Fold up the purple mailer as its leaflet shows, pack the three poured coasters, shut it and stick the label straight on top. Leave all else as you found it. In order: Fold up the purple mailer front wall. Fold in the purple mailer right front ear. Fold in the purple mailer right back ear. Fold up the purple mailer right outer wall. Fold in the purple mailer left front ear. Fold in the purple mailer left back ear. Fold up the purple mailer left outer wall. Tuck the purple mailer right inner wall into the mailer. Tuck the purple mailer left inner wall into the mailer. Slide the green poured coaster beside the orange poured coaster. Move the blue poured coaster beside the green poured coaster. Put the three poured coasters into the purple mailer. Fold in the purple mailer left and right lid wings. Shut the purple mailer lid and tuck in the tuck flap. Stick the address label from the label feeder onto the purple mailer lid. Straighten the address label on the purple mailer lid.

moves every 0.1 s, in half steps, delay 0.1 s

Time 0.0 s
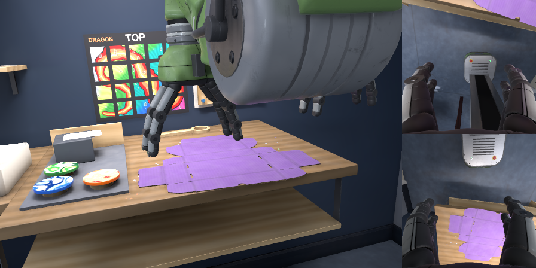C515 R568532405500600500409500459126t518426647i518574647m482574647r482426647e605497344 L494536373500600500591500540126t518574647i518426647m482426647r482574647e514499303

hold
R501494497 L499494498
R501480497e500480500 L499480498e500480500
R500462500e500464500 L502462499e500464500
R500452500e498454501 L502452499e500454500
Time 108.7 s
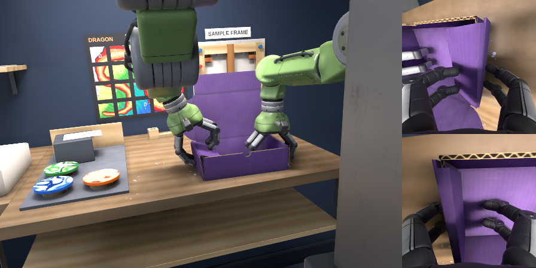C515 R545582459497600500402497481045t518470630i518531630m482531631r482470631e573501389 L497570453536591519408538487045t519538646i518477628m482476629r482537646e487503366

Ri500513505
Lr500498500
hold
hold
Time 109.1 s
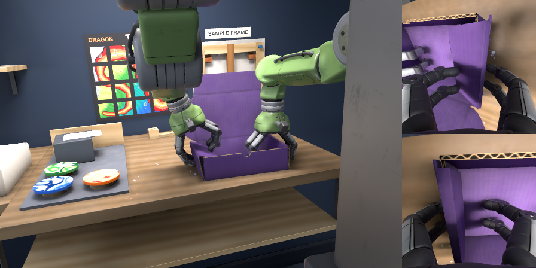C515 R545582459497600500402497481045t518470630i518531630m482531631r482470631e573501389 L497571453534592519408537487045t519538646i518477628m482476629r482537646e487503366

L499508498511498513500
L498516496520496528500
L496520496525494532500i500500501
L495522498525494528500
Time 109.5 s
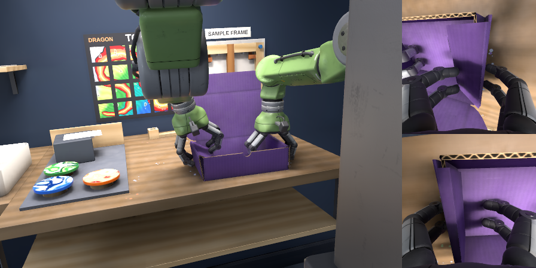C515 R545582459497600500402497481045t518470630i518531630m482531631r482470631e573501389 L496573453519593531404524488045t519537646i518476628m482476629r482536646e491507358

L495516503528494524500t500496494i500507500m500506499r500494492
L493514504528492524500t500495492
L492512502528490524500t500495492m500506499
L492508502528490524500t500496493i500506499m500505499r500497495
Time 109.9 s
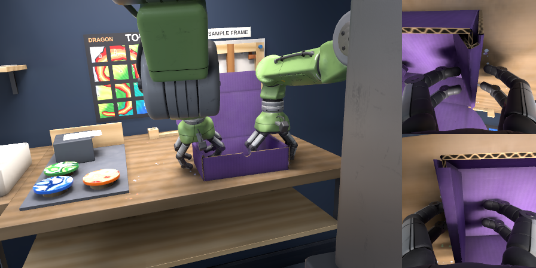C515 R545582459497600500402497481046t518470630i518531630m482531631r482470631e573501389 L494575454501587548401509485036t519532639i518481628m482481628r482530639e493512348

Ri500512506 L492508502529490523500t500497495i500506499m500505499r500497496
L495506503525490519500t500497496i500507499m500505499r500496495
Lt500497497i500507499m500505499r500496496
Ri500511506 Lt500496497i500507499m500505499r500496496
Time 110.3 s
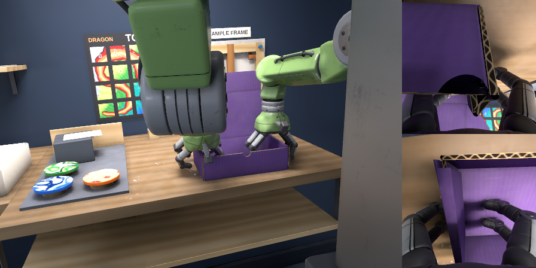C515 R545582459497600500402497481045t518470630i518531630m482531631r482470631e573501389 L493576455486578561402499480026t519528633i518486628m482486627r482525633e495514341

R500500500500500500500 Lt500490495i500513497m500511498r500490493
Lt500491495i500513496m500511497r500490493
Ri500509504m500500499 Lt500491496i500513496m500511497r500490495
Ri500505502m500501499 Lt500493498i500511496m500509498r500491497
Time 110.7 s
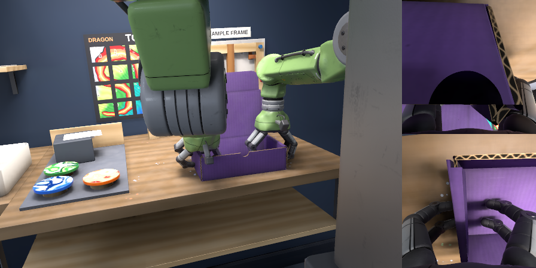C515 R545581459496600500402496480050t518470630i518536633m482529631r482470631e574501389 L493576455486578561402499480008t519519628i518495627m482496626r482519628e495514341

Ri500504502 Li500511496m500508498r500490497
Ri500503501 Lt500494498i500511495m500509497r500489496
R499512494501502497500i500502501 L501498497t500493497i500511493m500509495r500489495
R501524488500502496500i500501501 L500496496504500503500i500511492m500510493r500488493
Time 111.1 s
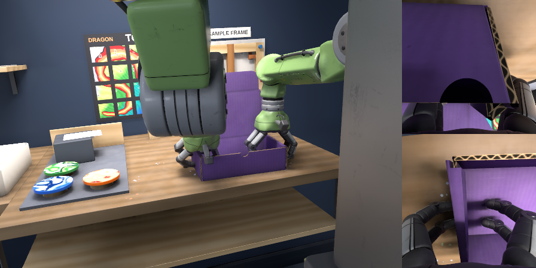C515 R545581459496600500402497481049t518470630i518535632m482530631r482470631e573501389 L493576455487578561402499480005t519518629i518497629m482497627r482518629e495514341

R502528486501502493500i500500501 L498498496504496504500i500512491m500511493r500487493
R505526487i500500503 L497502499502494508500t500492496m500511492
R507524488i500500504m500501501 L497502504499494507500i500514490m500512491r500486492
R509524487498500496500 L497502504
